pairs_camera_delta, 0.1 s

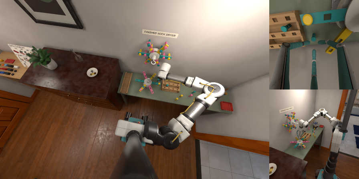R 293 -144 1062, 11 14 98, -68 -71 17, 34, tips 0 -23 199, 20 11 199, -20 12 199. Base. Camera 1853, 0 -36 -93

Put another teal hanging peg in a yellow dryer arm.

position x=+4 y=+6 z=+18 rotation rx=+2.0 ry=+1.2 rz=+6.0 grip=+1 thumb thumb_x=+0 thumb_y=+0 thumb_z=+1 index index_x=+0 index_y=+0 index_z=+0 middle middle_x=+0 middle_y=+0 middle_z=+0 | base forward=+0 left=+0 turn_left=+0.0
